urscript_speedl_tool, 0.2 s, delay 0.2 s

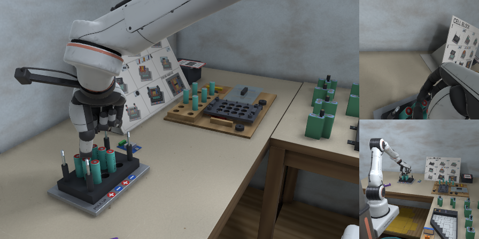R -203 385 634, -11 99 -4, -19 1 98, 2, tips 25 50 155, 26 82 157, 9 64 89, -14 60 80, -31 59 73. Base. Camera 469, 0 44 90, 100 0 0

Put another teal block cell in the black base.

speedl(in_tool([0.000, 0.000, 0.004, 0.00, 0.00, 0.00]), a=5)
rq_move(255)
set_thumb([0.000, 0.000, 0.000])
set_index([0.000, 0.000, 0.000])
set_middle([0.000, 0.000, 0.000])
set_ring([0.000, 0.000, 0.000])
set_little([0.000, 0.000, 0.000])
set_base([0.000, 0.000, 0.00])
